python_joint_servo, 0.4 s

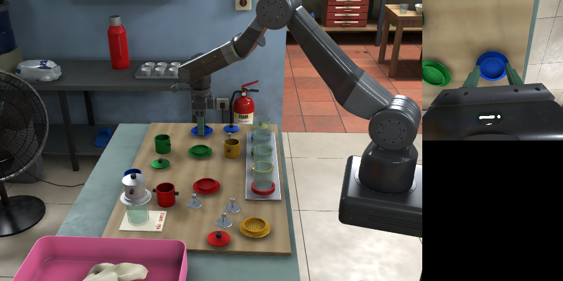R joints 8 57 62 0 60 -23, 668 -155 32, 0 0 -100, 25 -97 0, 57. Torso joints 485. Base. Camera 151 1195 748, 30 -83 -47, -95 -33 -2
arm.servo_j([0.146, 1.002, 1.089, 0.003, 1.053, -0.405])
arm.gripper.move(0.057)
torso.move(0.485)
base.move(0.000, 0.000, 0.000)

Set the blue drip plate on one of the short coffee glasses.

arm.servo_j([0.146, 0.967, 1.093, -0.001, 1.079, -0.402])
arm.gripper.move(0.047)
